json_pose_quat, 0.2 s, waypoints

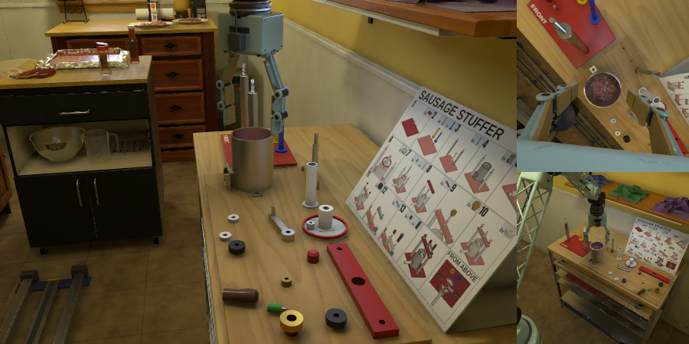R 808 88 1038, 0 0 -100, 71 -70 0, 122. Base. Camera 656 -946 1378, 14 90 -41, 99 -16 -1
{"arm": {"position": [0.808, 0.088, 1.038], "rotation": [0.001, 0.923, 0.385, 0.002], "gripper": 0.122}, "base": [0.000, 0.000, 0.000]}

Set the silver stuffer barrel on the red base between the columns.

{"arm": {"position": [0.808, 0.088, 1.007]}, "base": [0.000, 0.000, -0.001]}
